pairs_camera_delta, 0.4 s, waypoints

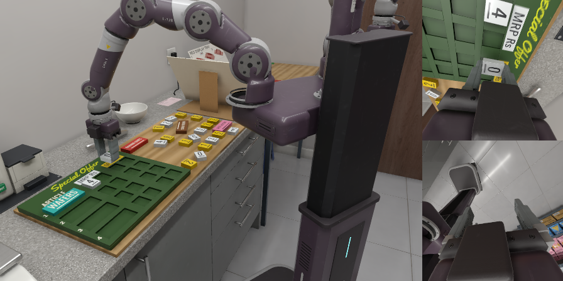R 612 -304 1204, 1 90 44, 85 -25 47, 94. L -333 45 1047, 2 89 46, -90 -18 40, 45. Base. Camera 1493, -2 -90 -44

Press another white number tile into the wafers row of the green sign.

R: position x=+0 y=+0 z=+0 | L: position x=-13 y=+38 z=-35 rotation rx=-0.7 ry=+0.4 rz=+0.4 grip=-10
